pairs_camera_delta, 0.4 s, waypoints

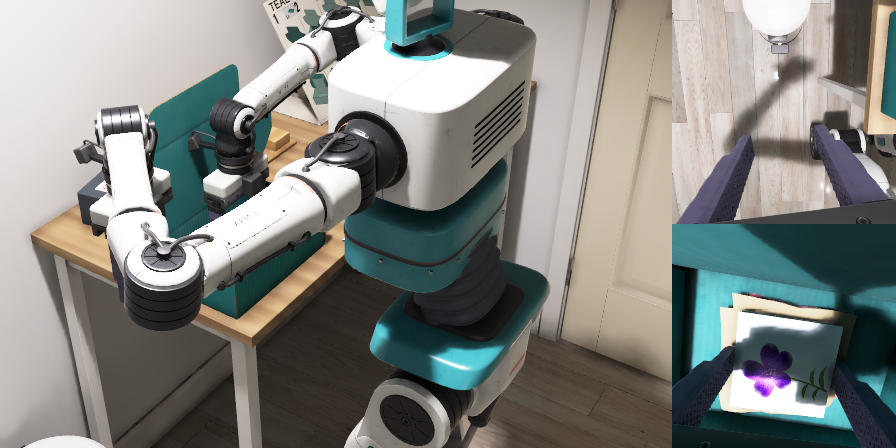R -174 35 1805, 0 82 57, 54 -48 69, 99. L -287 86 1469, 0 82 57, 45 -51 74, 64. Base. Camera 1106, 0 -82 -57

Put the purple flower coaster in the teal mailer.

R: position x=+0 y=+0 z=+0 rotation rx=-0.1 ry=+0.0 rz=+0.0 grip=+15 | L: position x=+0 y=+0 z=-1 rotation rx=+0.0 ry=-0.5 rz=-0.2 | base forward=-1 left=+0 turn_left=+0.0
